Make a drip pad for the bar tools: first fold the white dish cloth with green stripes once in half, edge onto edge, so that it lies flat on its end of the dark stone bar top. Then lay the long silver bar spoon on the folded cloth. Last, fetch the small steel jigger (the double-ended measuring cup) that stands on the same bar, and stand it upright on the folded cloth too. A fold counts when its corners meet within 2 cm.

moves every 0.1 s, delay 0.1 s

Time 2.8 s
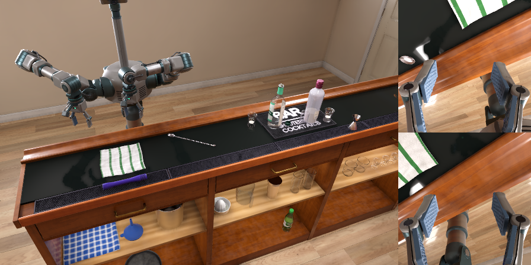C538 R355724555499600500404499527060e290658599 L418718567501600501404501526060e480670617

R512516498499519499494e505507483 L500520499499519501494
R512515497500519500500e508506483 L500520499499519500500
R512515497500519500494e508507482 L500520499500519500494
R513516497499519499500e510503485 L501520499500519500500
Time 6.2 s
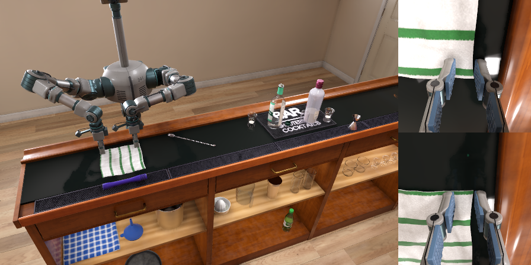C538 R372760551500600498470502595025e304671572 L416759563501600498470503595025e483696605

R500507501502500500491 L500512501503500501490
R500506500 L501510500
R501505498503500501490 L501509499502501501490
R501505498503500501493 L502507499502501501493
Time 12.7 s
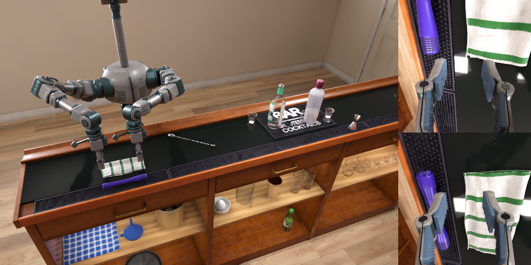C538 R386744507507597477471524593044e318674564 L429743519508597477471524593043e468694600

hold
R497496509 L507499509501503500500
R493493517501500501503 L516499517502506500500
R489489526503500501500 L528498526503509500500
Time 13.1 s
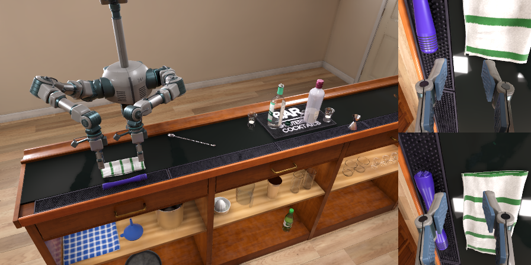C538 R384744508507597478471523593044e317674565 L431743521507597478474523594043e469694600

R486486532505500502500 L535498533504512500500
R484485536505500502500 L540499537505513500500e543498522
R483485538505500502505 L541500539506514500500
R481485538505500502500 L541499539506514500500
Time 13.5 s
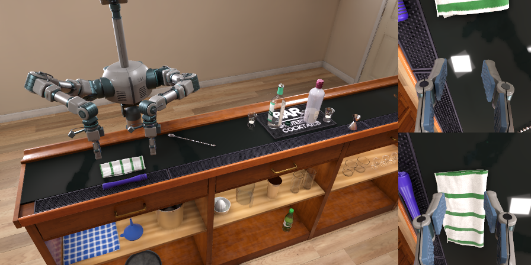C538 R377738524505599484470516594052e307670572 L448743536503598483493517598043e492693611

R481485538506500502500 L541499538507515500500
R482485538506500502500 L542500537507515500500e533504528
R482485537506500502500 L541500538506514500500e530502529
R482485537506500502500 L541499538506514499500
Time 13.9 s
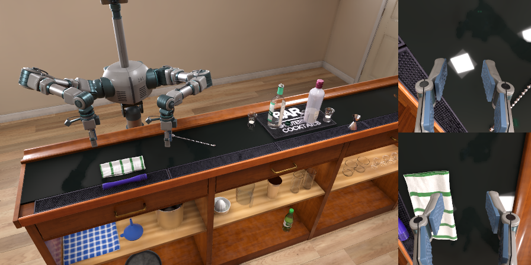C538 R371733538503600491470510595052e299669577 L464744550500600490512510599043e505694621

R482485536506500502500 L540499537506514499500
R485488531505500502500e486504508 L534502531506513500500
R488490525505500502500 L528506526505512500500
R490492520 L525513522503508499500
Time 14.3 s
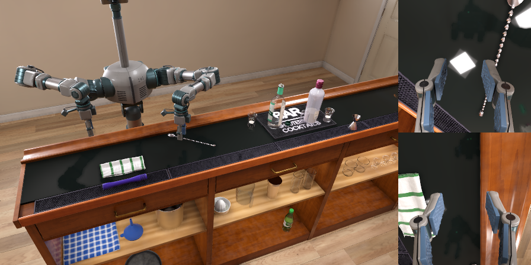C538 R363728553500600498470502595052e289671584 L480745565499600498534502594043e518697636

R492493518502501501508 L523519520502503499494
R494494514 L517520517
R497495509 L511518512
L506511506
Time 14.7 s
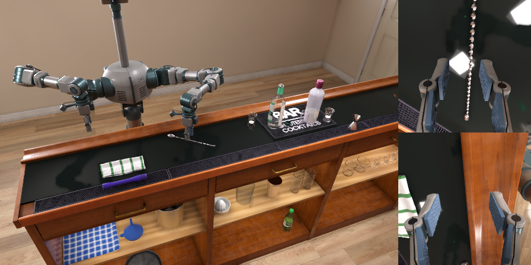C538 R361726558500600500471500596060e286672587 L488754572500600500536500593037e523702643

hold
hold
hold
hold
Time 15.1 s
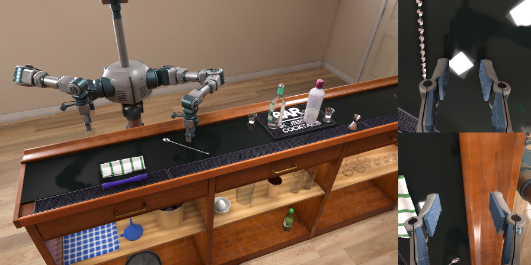C538 R361726558500600500471500596060e286671587 L488755572500600500536500593037e524703643

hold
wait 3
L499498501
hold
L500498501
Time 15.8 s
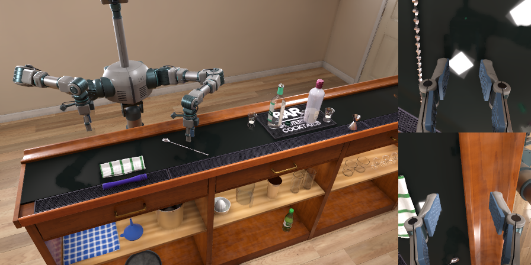C538 R361726558499600500471500596060e286671587 L488755572500600500536500593037e524703643

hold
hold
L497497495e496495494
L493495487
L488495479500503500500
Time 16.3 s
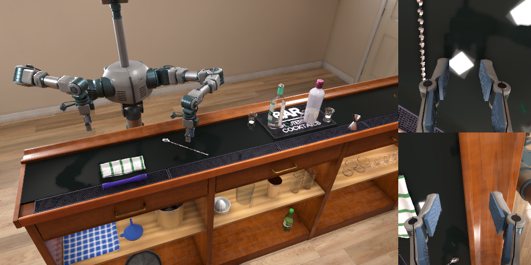C538 R361726558499600500471500596060e286671587 L487754569500600500536500593037e522701640

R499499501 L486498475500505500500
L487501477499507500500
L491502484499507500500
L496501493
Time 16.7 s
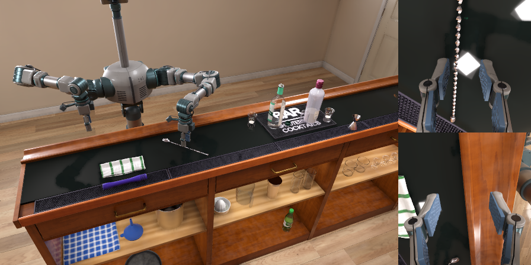C538 R360726558500600500471500596060e286671587 L482754559500600500545500590037e516701631

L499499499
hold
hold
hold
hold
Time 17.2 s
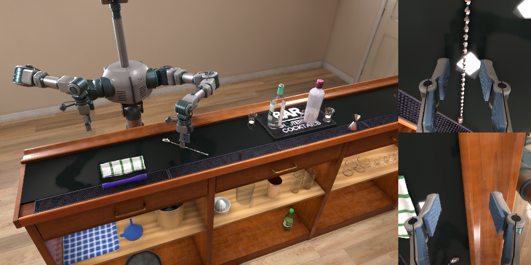C538 R360726558500600500471500596060e286672587 L481754558500600500545500589037e516702631

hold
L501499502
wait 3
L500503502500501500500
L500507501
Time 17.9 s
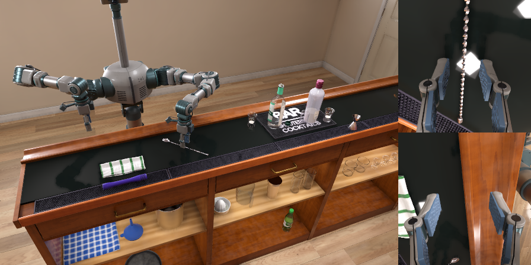C538 R360726558500600500471500596060e286672587 L482754558500600500545500589037e516702631

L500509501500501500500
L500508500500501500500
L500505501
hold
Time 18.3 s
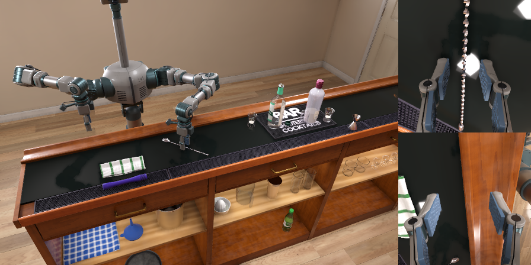C538 R361726558500600500471500596060e286672587 L482759558500600500547500588037e516704630

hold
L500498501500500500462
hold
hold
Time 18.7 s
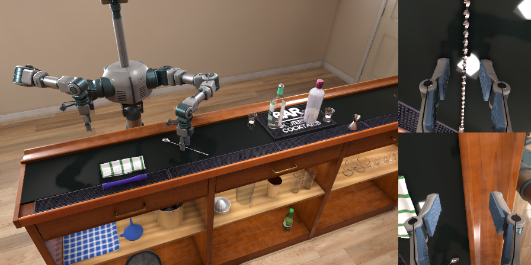C538 R360726558500600500471500596060e286672587 L481759558500600500547500588027e516704630

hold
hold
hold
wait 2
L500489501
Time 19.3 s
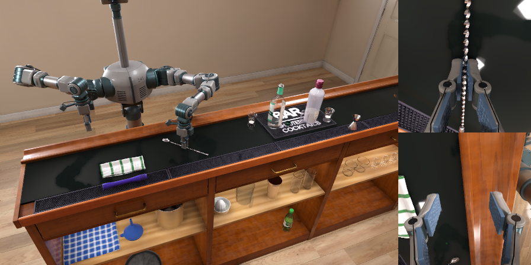C538 R360726558500600500471500596060e286672587 L481759558500600500547500588004e516704630

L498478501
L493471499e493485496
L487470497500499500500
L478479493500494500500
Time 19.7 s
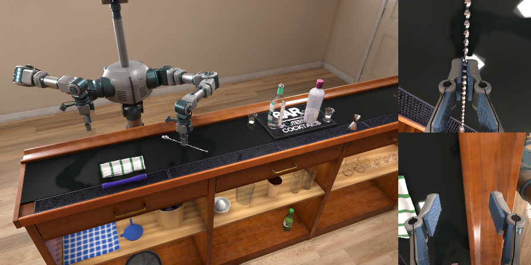C538 R361726558499600500471500596060e286672587 L480752558500600500547500588004e515700630

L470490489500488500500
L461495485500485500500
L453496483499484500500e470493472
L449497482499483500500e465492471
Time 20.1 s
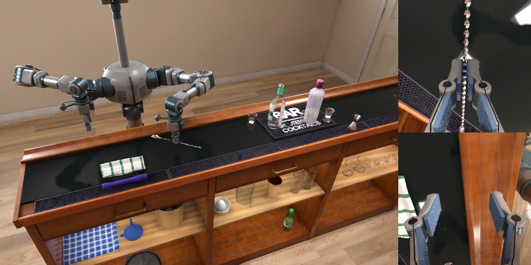C538 R361726558499600500471500596060e286672587 L465746552500600501530499595004e503696619

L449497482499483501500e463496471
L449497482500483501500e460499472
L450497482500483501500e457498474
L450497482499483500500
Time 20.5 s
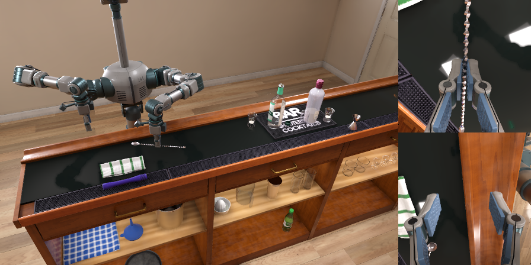C538 R360726558499600500471500596060e286671587 L443745543500600501505499600004e486694607

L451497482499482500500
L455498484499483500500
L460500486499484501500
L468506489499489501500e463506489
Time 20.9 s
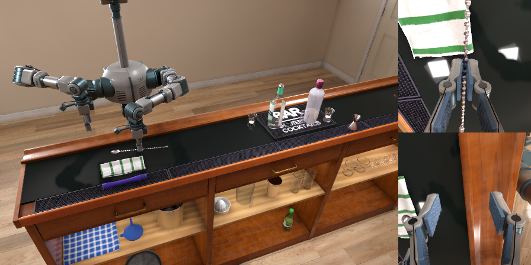C538 R360726558499600500471500596060e287671587 L422745535500600501479499598004e467695599

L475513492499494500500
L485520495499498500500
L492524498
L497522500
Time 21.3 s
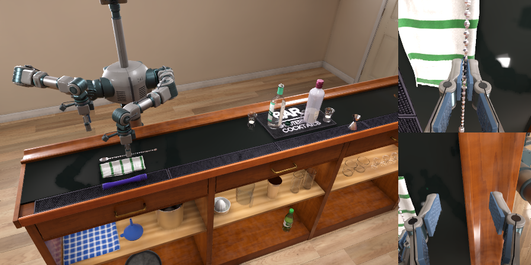C538 R360726558500600500471500596060e287671587 L412752531500600500471500596004e458699597

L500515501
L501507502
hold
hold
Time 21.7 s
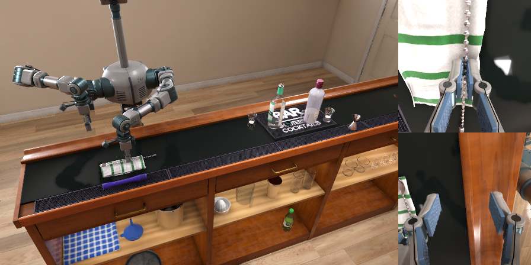C538 R360726558500600500471500596060e287671587 L411758531500600500471500596004e459702596

hold
L501499502500500500513
L501496502
L501487502
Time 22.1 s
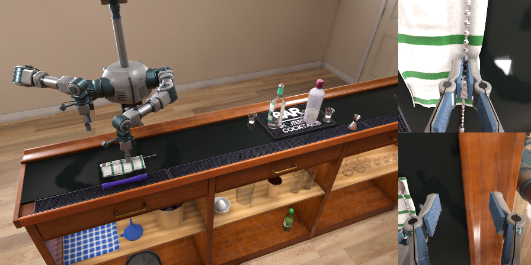C538 R360726558500600500471500596060e287671587 L411758531500600500471500596014e459702596

L502478503
L507473508499499500500e504484504
L514472513499497501505
L518479517498492502500
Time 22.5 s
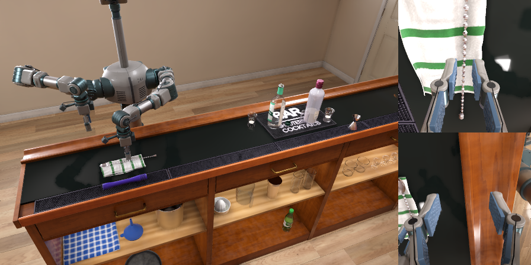C538 R360726558500600500471500596060e287671587 L413749533500600499470501595021e463695598

L521488519496487502505
L527491524495484503500
L533490529495482503505e546486523
L536490533495481503500e546486528
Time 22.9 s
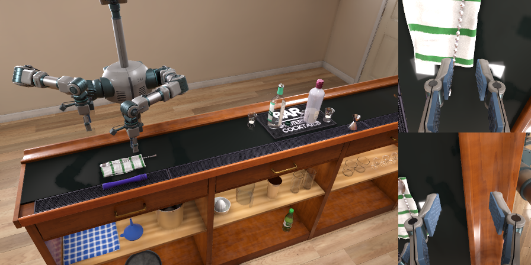C538 R360726558500600500471500596060e287671587 L423744541497600492452505588031e482689606

L536490533495482503505e543489530
L536490533496482504500e541491533
L537490532496481504505
L537490532496481503500
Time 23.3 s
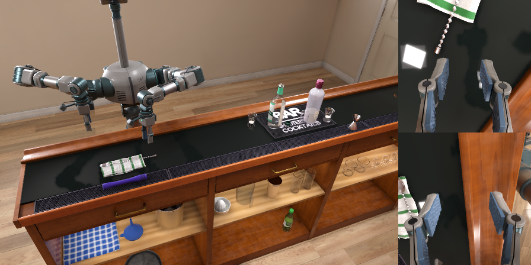C538 R361726558500600500471500596060e287671587 L439740554496598483430509571041e501685621

L536490532495482503505
L536490532495482503500e530496541
L537491532496481503506
L537490532496481502500
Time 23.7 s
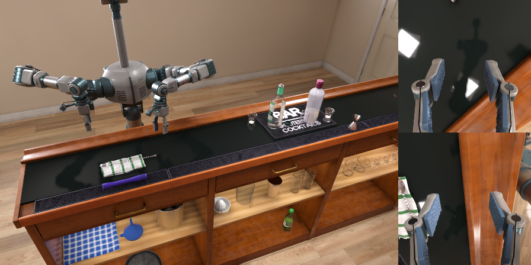C538 R360726558500600500471500596060e286672587 L452737566497597475415510551049e512683635

L537490532495482502505
L537490531495482503500
L537490532495481503505e518508546
L537490532495481503500e515509547
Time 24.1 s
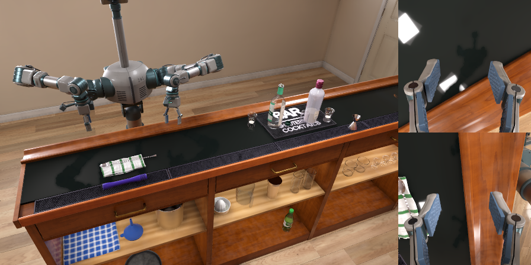C538 R360726558500600500471500596060e286672587 L470733581501594466403509522062e525687660

L537490532495481502505
L537490532496481502500
L538490531495481503500
L538490531495482503500
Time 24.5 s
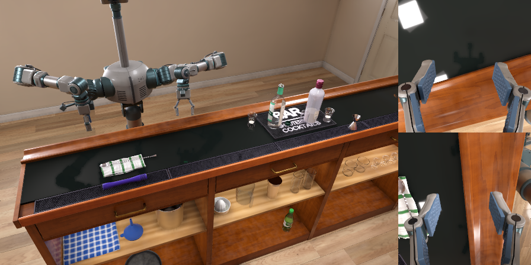C538 R361726558500600500471500596060e286671587 L485729594507591459400505493070e530694681

L536490530496482502508
L529491525496485501500
L521494519497489501500
L512496510499494500500
